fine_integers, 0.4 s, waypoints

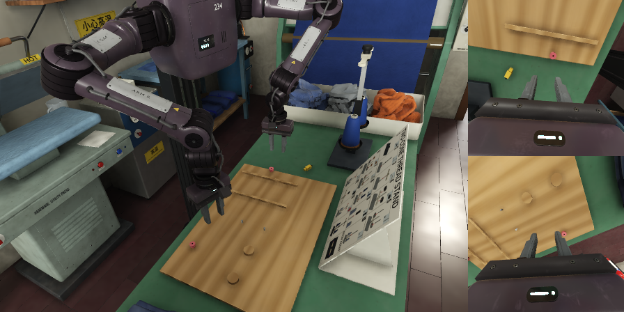R 410 -323 150, 0 0 -100, -13 -99 0, 36. L 307 109 101, 0 0 -100, -94 -34 0, 36. Base. Camera 900 -677 756, -60 56 -57, 72 69 -9
40978,-32336,15014,-31308,1976,27,3583,30749,10886,10124,-25668,18099,-36,3578,0,0,0

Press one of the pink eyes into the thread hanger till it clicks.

40972,-32263,15039,-31321,1973,32,3583,30733,10943,10124,-25684,18118,-69,3578,-1254,65,-1269
